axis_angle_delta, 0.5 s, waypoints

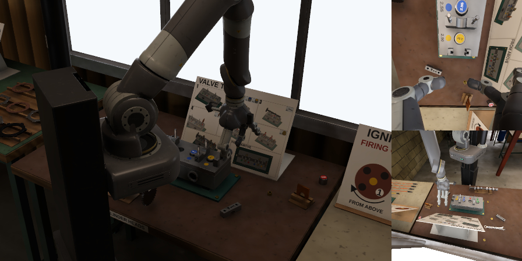R 464 139 178, 3 1 -100, 86 50 3, 44, tips 0 -35 158, 30 122 159, 0 32 160, -30 122 159. Base. Camera -316 -1042 1078, 41 76 -51, 88 -47 0

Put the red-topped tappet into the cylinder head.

position: 6.5 -10.3 -0.4; rotation: -0.49 0.87 0.05 0.3; gripper: 4.4; thumb: 0.0 0.0 0.0; index: 0.0 0.2 -0.1; middle: 0.0 0.0 0.0; ring: 0.0 0.2 -0.1
base: 0.0 0.0 0.0
